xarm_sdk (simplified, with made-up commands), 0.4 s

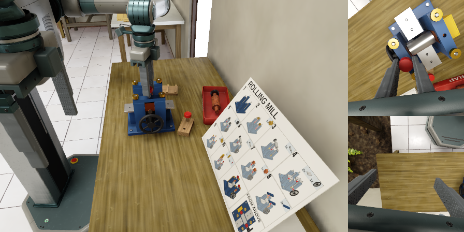R 368 -477 1139, 0 0 -100, 0 100 0, 128. L 490 -96 996, 0 0 -100, 26 97 0, 29. Base. Camera 593 -789 1424, -1 79 -62, 100 2 0
right.set_servo_cartesian([368.5, -477.3, 1138.6, 179.9, -0.1, -179.9])
right.set_gripper_position(850)
left.set_servo_cartesian([489.8, -96.3, 996.3, 179.8, 0.1, 165.0])
left.set_gripper_position(190)
base.move(0.0, 0.0, 0.0)

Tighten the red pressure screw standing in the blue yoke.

right.set_servo_cartesian([368.1, -477.1, 1138.8, 179.8, -0.1, -179.9])
left.set_servo_cartesian([489.9, -95.5, 996.3, 179.9, 0.1, 104.0])
left.set_gripper_position(157)
base.move(0.0, 0.1, 0.0)
